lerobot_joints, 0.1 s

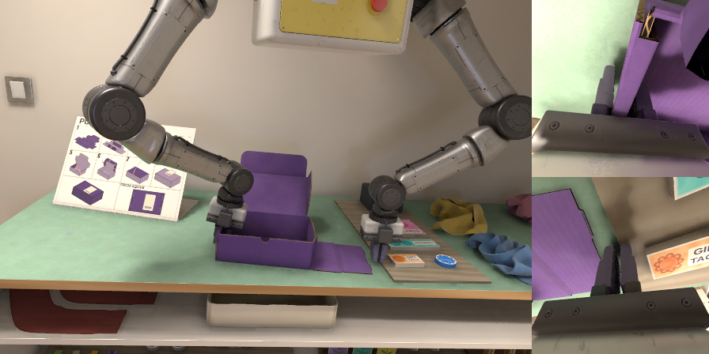R joints -30 37 -63 102 -14 -60 94, -54 -193 20, -1 -3 -100, -30 -95 3, 6. L joints -17 37 -64 105 -6 -72 54, 69 199 25, 5 15 -99, -29 -94 -16, 17. Torso joints 752. Base. Camera -795 321 466, 93 -25 -29, -24 -97 7
{"right_j1.pos": -30.0, "right_j2.pos": 37.4, "right_j3.pos": -63.4, "right_j4.pos": 102.3, "right_j5.pos": -14.4, "right_j6.pos": -59.5, "right_j7.pos": 93.8, "right_grip.pos": 6, "left_j1.pos": -16.7, "left_j2.pos": 37.2, "left_j3.pos": -63.7, "left_j4.pos": 104.8, "left_j5.pos": -6.3, "left_j6.pos": -72.1, "left_j7.pos": 54.4, "left_grip.pos": 18, "t1.pos": 752.1, "forward.pos": 0.0, "left.pos": 0.0, "turn_left.pos": 0.0}

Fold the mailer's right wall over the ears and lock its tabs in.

{"right_j1.pos": -28.9, "right_j2.pos": 36.9, "right_j3.pos": -64.5, "right_j4.pos": 101.5, "right_j5.pos": -13.9, "right_j6.pos": -58.1, "right_j7.pos": 94.2, "right_grip.pos": 0, "left_j1.pos": -16.9, "left_j2.pos": 37.1, "left_j3.pos": -63.7, "left_j4.pos": 104.7, "left_j5.pos": -7.1, "left_j6.pos": -72.7, "left_j7.pos": 54.7, "left_grip.pos": 7, "t1.pos": 750.1, "forward.pos": 0.1, "left.pos": 0.2, "turn_left.pos": 0.0}
